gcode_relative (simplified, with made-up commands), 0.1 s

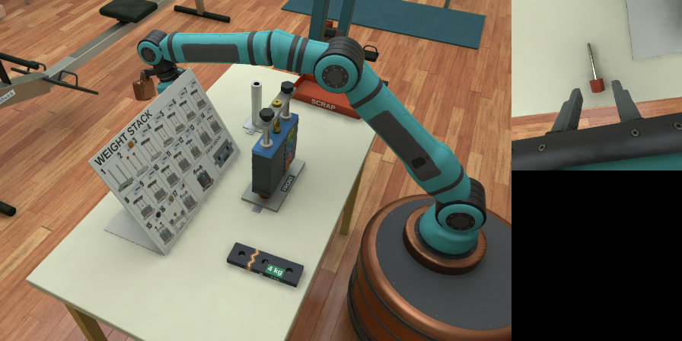R 678 664 49, -25 -23 -94, -68 73 0, 42. Base. Camera -461 942 914, 64 -30 -71, -43 -90 0

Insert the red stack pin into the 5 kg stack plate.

G91 G1 X-0.1 Y0.2 Z-8.7
